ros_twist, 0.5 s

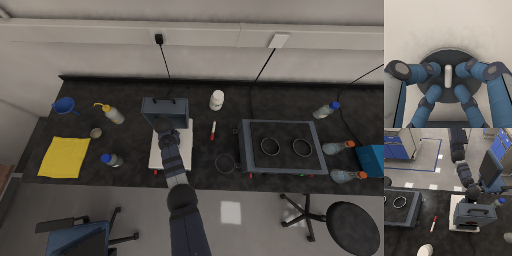R 488 59 125, 3 0 -100, 85 53 3, 31, tips 0 -24 146, 24 1 146, 1 23 146, -23 -1 146. Base. Camera 255 -11 885, 36 -7 -93, -19 -98 0

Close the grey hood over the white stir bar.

twist: {linear: {x: -0.003, y: 0.001, z: 0.050}, angular: {x: 0.01, y: -0.04, z: 0.00}}
gripper: {position: 0.042}
thumb: {thumb_x: 0.000, thumb_y: -0.008, thumb_z: 0.001}
index: {index_x: 0.008, index_y: -0.001, index_z: 0.002}
middle: {middle_x: -0.001, middle_y: 0.009, middle_z: 0.001}
ring: {ring_x: -0.004, ring_y: 0.000, ring_z: 0.000}
cmd_vel: {linear: {x: 0.000, y: 0.000}, angular: {z: 0.000}}
